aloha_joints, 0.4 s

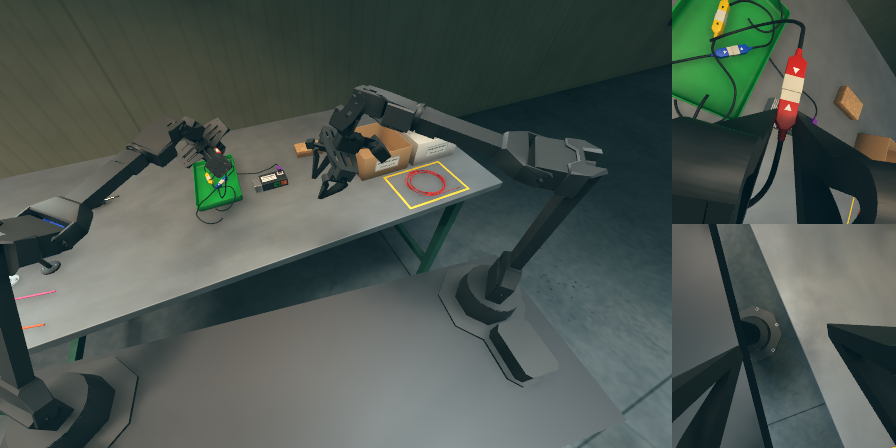R joints 49 3 80 14 77 138, 317 -105 257, 4 41 -91, 100 -2 4, 66. L joints 35 32 55 -12 56 -116, 596 133 197, 60 -22 -77, 28 -85 45, 13. Camera -132 -20 653, 63 -17 -76, -26 -96 0
[0.615, 0.553, 0.952, -0.205, 0.977, -2.026, 0.19, 0.848, 0.060, 1.389, 0.249, 1.346, 2.414, 1.00]

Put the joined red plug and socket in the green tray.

[0.565, 0.671, 0.770, -0.291, 1.008, -2.670, 0.04, 0.848, 0.060, 1.389, 0.249, 1.346, 2.414, 1.00]
